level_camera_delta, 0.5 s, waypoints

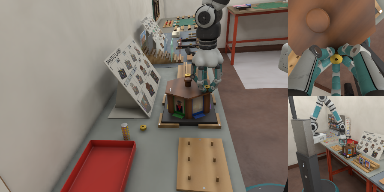R 194 365 691, 0 100 -1, 92 0 -38, 23, tips 0 -18 148, 19 -6 148, 12 16 147, -11 16 148, -19 -6 147. Base. Camera 502, -6 48 88, 99 12 0

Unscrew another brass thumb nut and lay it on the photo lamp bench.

R500500500500500499483t500510494i484506491m490488492r509487491l515504492 B500500500
